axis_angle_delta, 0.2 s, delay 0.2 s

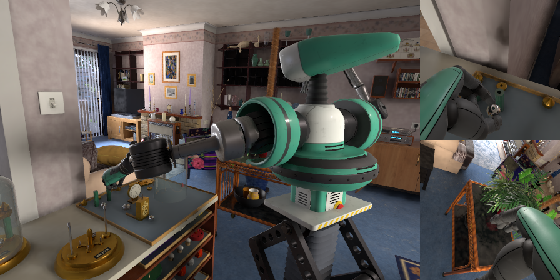R 380 -426 1332, 0 -1 -100, 100 -1 0, 96, tips 15 -12 123, 21 106 124, 4 106 125, -13 107 122, -28 104 102. L 570 535 898, 49 -14 -86, -27 -96 0, 7, tips 15 -31 124, 16 -62 125, 7 -44 65, -10 -41 57, -22 -41 52. Base. Camera -447 641 1332, 85 -48 -22, -48 -87 4

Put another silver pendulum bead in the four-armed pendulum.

right position: 0.0 0.0 0.0; thumb: 0.0 0.0 0.0
left position: 0.0 0.0 1.2; rotation: 0.83 0.56 0.10 0.1; gripper: 0.0; thumb: 0.1 -1.2 -0.4; index: 0.2 1.2 -0.4; middle: 0.0 -0.1 -0.3; ring: -0.1 -0.2 -0.2; little: 0.0 -0.1 -0.1
base: 0.0 0.0 0.0
